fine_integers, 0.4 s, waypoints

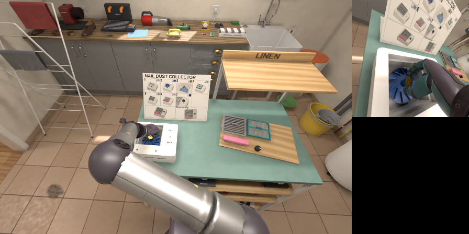R 526 327 55, -1 0 -100, 82 -58 -1, 30, tips 15 24 125, 24 69 125, 6 70 125, -10 40 66, -22 39 59. Base. Camera 19 161 846, 64 3 -76, 4 -100 0
52636,32664,5534,-27853,-14401,89,3018,1491,2413,12472,2408,6912,12486,635,6950,12529,-1008,3989,6611,-2159,3941,5940,0,0,0

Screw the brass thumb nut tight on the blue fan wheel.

52503,32788,5600,-18303,-25514,-29,3022,1478,2434,12469,2404,6894,12482,634,6957,12526,-1012,3980,6611,-2140,3964,5910,-42,26,1
